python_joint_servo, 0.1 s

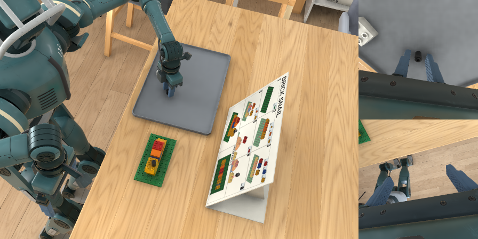R joints 2 124 25 107 -48 102 -151, 325 -354 326, 0 0 -100, 0 -100 0, 110. L joints 94 61 -103 112 -92 80 -83, 418 273 23, 0 0 -100, 72 -69 0, 31. Torso joints 432. Base. Camera 645 -718 1241, -10 58 -81, 96 28 8
right.servo_j([0.031, 2.168, 0.445, 1.862, -0.846, 1.777, -2.641])
right.gripper.move(0.110)
left.servo_j([1.634, 1.066, -1.800, 1.959, -1.610, 1.396, -1.444])
left.gripper.move(0.031)
torso.move(0.432)
base.move(0.000, 0.000, 0.000)

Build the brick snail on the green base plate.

left.gripper.move(0.002)
